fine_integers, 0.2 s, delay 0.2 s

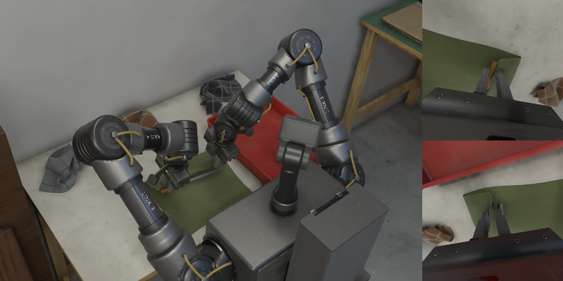R 404 -76 45, 26 0 -97, -97 2 -26, 18. L 407 97 45, 26 -1 -96, 96 -2 26, 18. Base. Camera -457 659 1212, 56 -46 -69, -61 -79 3
40441,-7620,4476,-20616,21035,-2745,1770,40705,9679,4472,20978,20544,2697,1789,0,0,0

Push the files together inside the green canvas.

40952,-7424,4799,-21181,21594,-1607,3270,41211,9494,4856,21653,21194,1522,3289,10,0,1
